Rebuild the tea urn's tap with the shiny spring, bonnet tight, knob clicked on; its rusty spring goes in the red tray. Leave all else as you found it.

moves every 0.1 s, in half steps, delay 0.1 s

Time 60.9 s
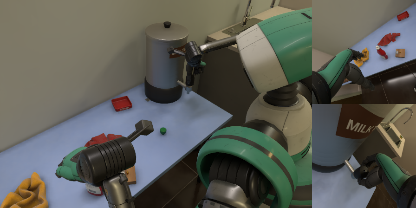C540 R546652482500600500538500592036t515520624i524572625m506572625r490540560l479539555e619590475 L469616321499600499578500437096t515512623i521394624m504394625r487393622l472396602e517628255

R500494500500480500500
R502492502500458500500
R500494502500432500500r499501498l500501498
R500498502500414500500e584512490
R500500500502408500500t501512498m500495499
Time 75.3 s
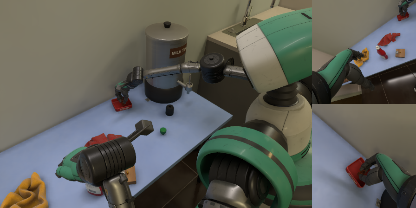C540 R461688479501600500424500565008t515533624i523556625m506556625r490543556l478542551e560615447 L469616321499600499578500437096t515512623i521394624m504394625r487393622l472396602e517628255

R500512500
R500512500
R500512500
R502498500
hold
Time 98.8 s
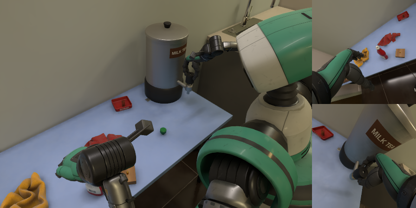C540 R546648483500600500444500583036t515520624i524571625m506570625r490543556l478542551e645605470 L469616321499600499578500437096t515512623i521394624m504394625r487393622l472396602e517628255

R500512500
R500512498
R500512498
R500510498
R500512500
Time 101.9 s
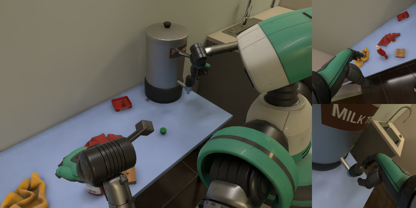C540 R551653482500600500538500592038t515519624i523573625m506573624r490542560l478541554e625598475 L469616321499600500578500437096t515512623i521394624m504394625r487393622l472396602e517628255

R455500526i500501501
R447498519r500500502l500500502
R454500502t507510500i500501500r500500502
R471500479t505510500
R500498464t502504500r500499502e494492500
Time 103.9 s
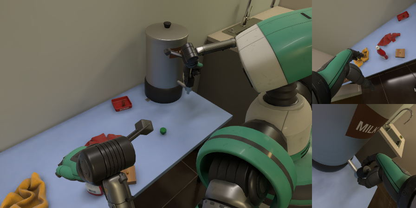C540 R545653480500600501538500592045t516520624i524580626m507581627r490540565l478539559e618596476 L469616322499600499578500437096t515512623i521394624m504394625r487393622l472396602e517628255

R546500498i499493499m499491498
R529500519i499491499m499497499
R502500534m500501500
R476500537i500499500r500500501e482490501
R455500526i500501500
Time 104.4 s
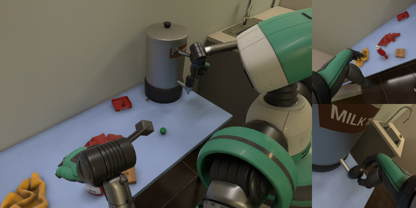C540 R550653484500600499538500592043t511515624i523572625m506574625r490540566l478539559e623596475 L469616321499600499578500437096t515512623i521394624m504394625r487393622l472396602e517628255

R447498519i500502500
R454500500t507510500
R471500479t505511499
R500500464t502504499
R526498463t499500500
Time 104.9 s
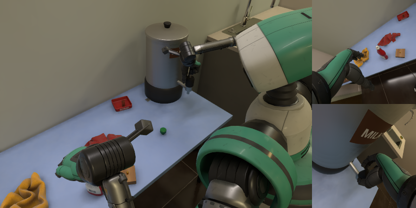C540 R541653482500600500538500592039t517522624i523574625m507578626r490540566l478539559e615595475 L469616321499600499578500437096t515512623i521394624m504394625r487393622l472396602e517628255

R547500470
R553500479t499498501i500499500m499490499
R546500498i499493500m499490499
R529500519i499491500m500496500
R502500534m500501500
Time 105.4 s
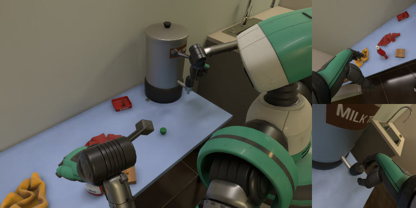C540 R551653480500600500538500592039t515519625i524574626m506572625r490540566l478539559e624596475 L469616321499600499578500437096t515512623i521394624m504394625r487393622l472396602e517628255

R474500537i500499500
R455500526i500501500
R447498519
R456500500t506510499
R471500479t505510499
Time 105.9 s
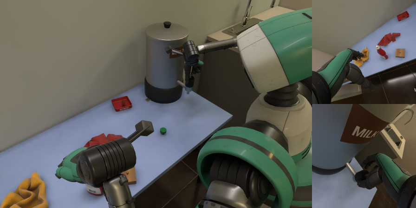C540 R542653485500600500538500592041t515517625i523574626m506574625r490540566l478539559e616596475 L469616321499600499578500437096t515512623i521394624m504394625r487393622l472396602e517628255

R500500464t501504499
R526498463t499500500
R547500470t499498500e540496500
R553500479m499490499
R546500498i499493499m499490498
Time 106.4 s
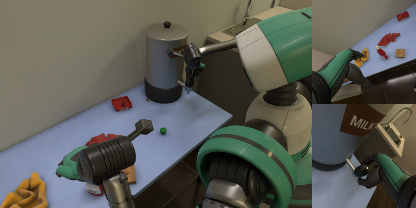C540 R548653479499600501538500592043t515520624i525581626m506576625r490540566l478539559e621596475 L469616322499600499578500437096t515512623i521394624m504394625r487393622l472396602e517628255

R531500518i499491499m500497500
R502500532i499494499m500501500
R476500535i500499500
R455500528i500501500
R447500521i500502500
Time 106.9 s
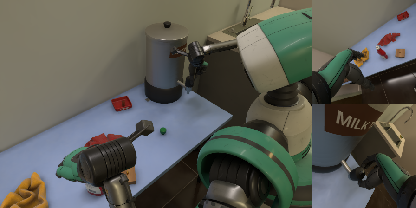C540 R547653484500600499538500593047t511511624i524573625m506574625r490540566l478539559e621596475 L469616321499600499578500437096t515512623i521394624m504394625r487393622l472396602e517628255

R454500500t505510500
R471500479t504511500
R500500464t501504500
R528498463t500499500
R547500470t499498500
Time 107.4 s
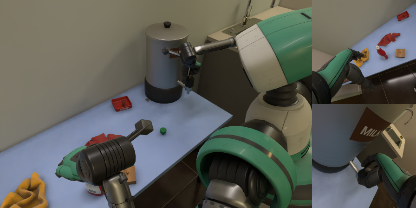C540 R543653481500600501538500592042t516521624i524575625m507582626r490540566l478539559e616596476 L469616321499600499578500437096t515512623i521394624m504394625r487393622l472396602e517628255

R553500477m499491498
R544500498m499491498
R529500519i499491499m500497499
R502500534i500494500m500500501
R478500535i500499500m500502501e482492501
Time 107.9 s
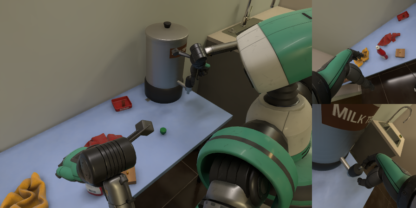C540 R551653482500600500538500592038t515520624i524573625m506573625r490540566l478539559e625597475 L469616321499600499578500437096t515512623i521394624m504394625r487393622l472396602e517628255

R469500514i500501500
R476498493i500502500m500501500
R487500487t506508500
R496500492t505507500
hold
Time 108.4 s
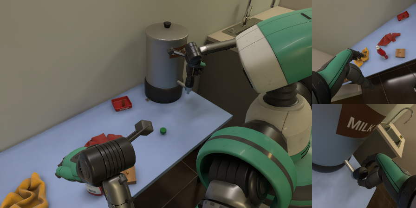C540 R546653482500600500538500592040t515519624i524574625m506574625r490540566l478539559e620596475 L469616321499600499578500437096t515512623i521394624m504394625r487393622l472396602e517628255

hold
R500500500
R502500504
R505500514
R501500522
R481500525
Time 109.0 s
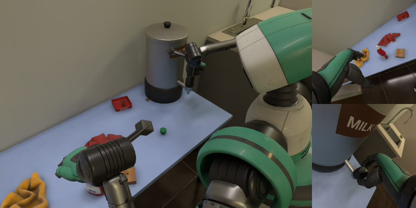C540 R547653483500600500538500592043t516516625i524574625m506574625r490540566l478539559e620596475 L469616321499600499578500437096t515512623i521394624m504394625r487393622l472396602e517628255

R465502514t501508499
R466502494t500511499
R485500473t500508499
R512498463t499500500
R536498466t499497500
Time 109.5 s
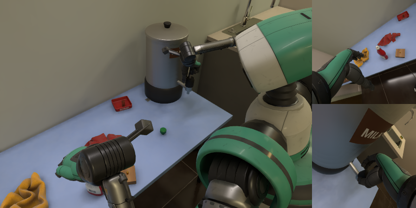C540 R541653483500600500538500592037t516524624i524574625m506577626r490540566l478539559e615596476 L469616321499600499578500437096t515512623i521394624m504394625r487393622l472396602e517628255

R551500473t499496500m500494499
R549500485m500491498
R538500508i499492500m500494499
R515500527i499492500m500499500
R488500537i500497500
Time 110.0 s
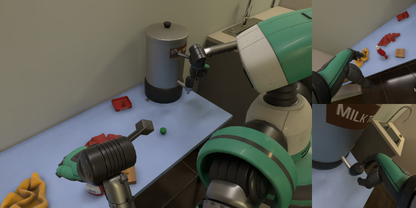C540 R551653480500600500538500592038t516520624i524574625m507573625r490540566l478539559e625597475 L469616321499600499578500437096t515512623i521394624m504394625r487393622l472396602e517628255

R464500534i500501500
R449498525m500501500
R448498511
R461500490t507511500e460492500
R484502471t505509500e478492499
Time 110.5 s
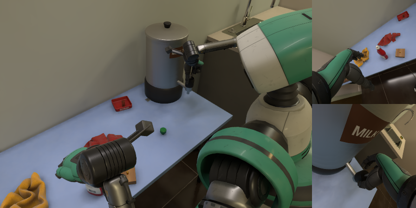C540 R542653485500600500538500592042t514517624i524574626m507574625r490540566l478539559e615596475 L469616321499600499578500437096t515512623i521394624m504394625r487393622l472396602e517628255

R514498463t501502500
R531498472t499499500
R534500494m498494499
R522500509m497490498
R513500511i498497499m498491498
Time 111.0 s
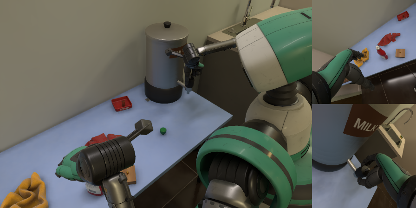C540 R545653481500600500538500593042t516520624i525576626m507578626r490540566l478539559e619596475 L469616321499600499578500437096t515512623i521394624m504394625r487393622l472396602e517628255

hold
Rm501500500
Rm501502501
Rt500498500i501503500m501505501
R500498500500492500500t500496500i501505500m500506500
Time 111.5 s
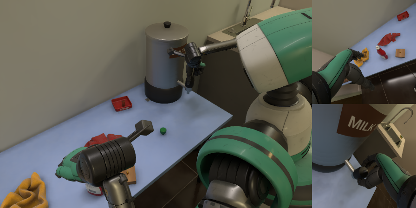C540 R546653482500600500538500592040t515519624i523574625m506574625r490540566l478539559e620596475 L469616321499600499578500437096t515512623i521394624m504394625r487393622l472396602e517628255

R500498500500478500500t500495500m500504500
R500500500500450500500t500497500
R500500498500422500500t500499500
R502500498500404500500
R502500500500398502500
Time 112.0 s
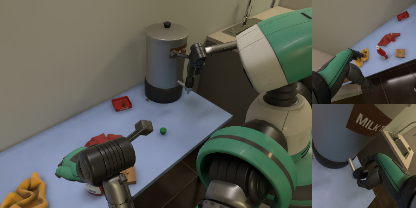C540 R546653482500600500500500600049t515514624i524579625m506579625r490540566l478539559e632597474 L469616321499600499578500437096t515512623i521394624m504394625r487393622l472396602e517628255

R500500500500398502500
R500500500502400502500
R500500500502430502500
R500498500500468502500
hold
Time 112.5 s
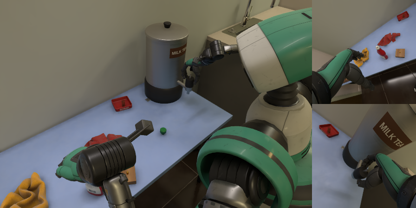C540 R546653482500600500432500573049t515515624i524579625m506579625r490540566l478539559e649601469 L469616321499600499578500437096t515512623i521394624m504394625r487393622l472396602e517628255

hold
R500500500500500500500
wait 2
Rt500505500i500496500m500496500
Rt500510500i500490500m500490500
Rt500512500i500488500m500488500
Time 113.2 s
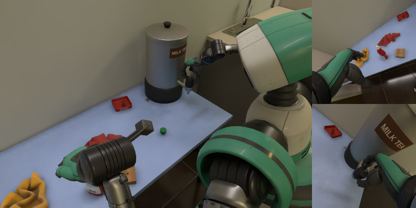C540 R546653482500600500431500573045t515517624i524577625m506577625r490540566l478539559e649601469 L469616321499600499578500437096t515512623i521394624m504394625r487393622l472396602e517628255

R502500500t500502500i500499501m500499500
Rt501515496i499497499m500495497r500500498l501501499
Rt503531490i498489497m499488494r500500497l501501497
R500500500t504541484i497481494m499481492
Rt504538485r500500497
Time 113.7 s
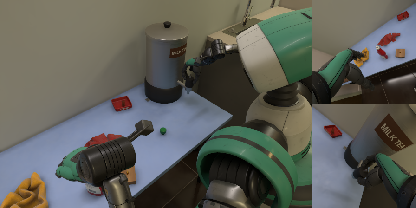C540 R546653482500600500431500573034t515523624i524572625m506572625r490540564l479540557e649601468 L469616321499600499578500437096t515512623i521394624m504394625r487393622l472396602e517628255

Rt504540483i497478493m500479492r500500497l500500498
Ri498478494l500500498
Rr500500497l500501498
Rt504541483r500500497l501501498
hold
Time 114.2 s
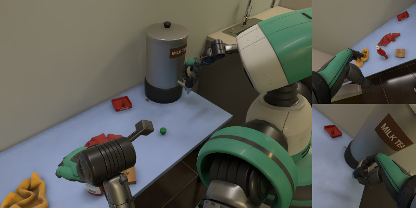C540 R546653482500600500432500573033t515523624i525571625m506571625r490540560l479540554e649601468 L469616321499600499578500437096t515512623i521394624m504394625r487393622l472396602e517628255

Rr500501497l500501498
R500500500500506500500
R500500500500514500500
R500500500500526500500t504540484i497480494m499480493r499501499l500501499
R500500500500536500500
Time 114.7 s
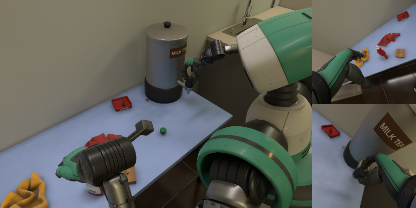C540 R546653482500600500438500579033t513523624i525571625m507572625r490541557l478542552e647600469 L469616321499600499578500437096t515512623i521394624m504394625r487393622l472396602e517628255

R500500502500544500500e467486516
R502500502500546500500t509538485i496481494r500501499
R502500502500546500500t510537486i496482495m499480493
R502500502500546498500t510536486r500501499
R502500500500500500500t513536487i496483495
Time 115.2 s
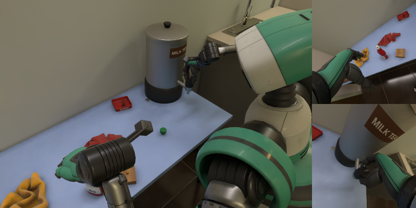C540 R545653482499600500471500596033t507523623i525570625m507573625r490543556l478542551e638598473 L469616321499600499578500437096t515512623i521394624m504394625r487393622l472396602e516628255

Rt516536487
hold
hold
Rt515536486
hold
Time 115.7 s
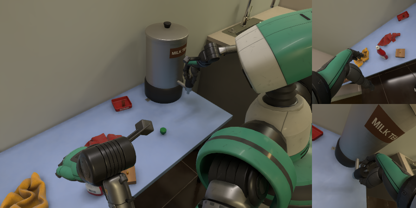C540 R546653482499600500463500593033t510523624i525570625m507572625r490543556l478542551e640598472 L469616321499600499578500437096t515512623i521394624m504394625r487393622l472396602e516628255

R502500500500510500500
R502500500500522498500t516535487m499481493
R502500500498526498500
R502500500498518498500
Rt520535487i496484495
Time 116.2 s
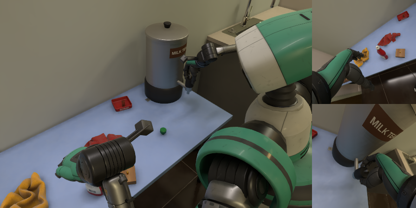C540 R545653482500600500473500596033t507523623i525570625m508573625r490543556l478542551e637598473 L469616321499600499578500437096t515512623i521394624m504394625r487393622l472396602e516628255

Rt521534487
Rt522534487m497480493
R500500500500500500500
hold
R502498500
hold
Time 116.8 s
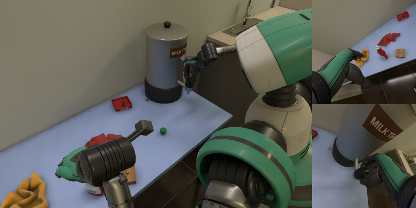C540 R545653482500600500471500596033t509523624i525570625m506573625r490543556l478542551e637598473 L469616321499600499578500437096t515512623i521394624m504394625r487393622l472396602e516628255

R500500500500500500500
hold
hold
hold
R500500500500506500500t518534488m499482493
R502500500500512500500t511517496i498492498m500491497
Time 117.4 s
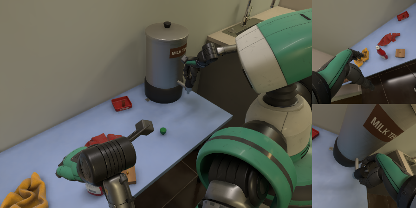C540 R545653482500600500469500595033t509523624i525570625m506573625r490543556l478542551e638598473 L469616321499600499578500437096t515512623i521394624m504394625r487393622l472396602e516628255

R504500500500516498500t501500500i500501500m500500501
R504500500498514498500t501499500m500501500
Rt501498500i499502500m500501500
R502498500500504500500t501498500i499501500m500501499
R500496500t501497500i500502500m500503500
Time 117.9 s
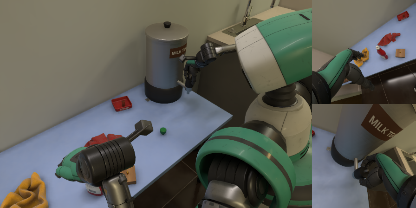C540 R546653482500600499476501597038t508520624i525573625m506575626r490543556l478542551e636598473 L469616321499600499578500437096t515512623i521394624m504394625r487393622l472396602e516628255

R500486500500500500500t503492500i499507500m500507500r500499502l500499501
R500472500500498500500t504494501i499508500m500505500r500498506l501497503
R500450500t505497501i499504500m500501500r500499505l501497505
R500436498r500499503l500498505
R494442496i500498500r500498503
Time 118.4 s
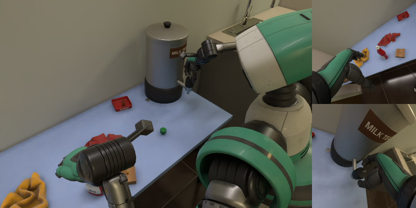C540 R546647482500600500476500597051t513514624i524580625m506580626r490541561l479539555e637596473 L469616321499600499578500437096t515512623i521394624m504394625r487393622l472396602e516628255

R486466493500496500500r500498503l500500503
R469496488500492500500r500499503
R455520480500486500500l501500502
R436542471500480500500r500501502
R424554464500476500500e436498511
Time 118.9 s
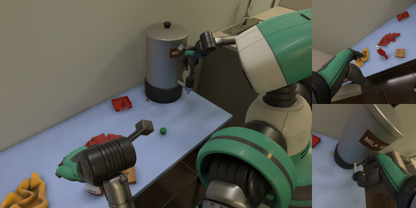C540 R539643479500600500469500595049t514515625i524579625m506579626r490539564l479539559e629595474 L469616321499600499578500437096t515512623i521394624m504394625r487393622l472396602e516628255

R422560454500474500500
R425560448500472500500
R437562439500470502500
R446564431500470502500
R460566422500472502500
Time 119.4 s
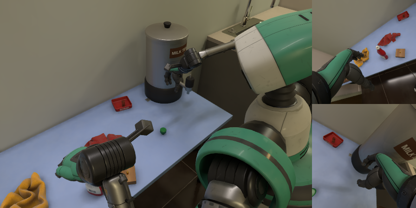C540 R521658466501600500448501585049t514515625i524579625m506579626r490540566l479539559e612597476 L469616321499600499578500437096t515512623i521394624m504394625r487393622l472396602e516629255

R468564416500474502500
R478562413498476502500
R483560411498478500500e447520491
R490556414500480500500
R494548420500482500500
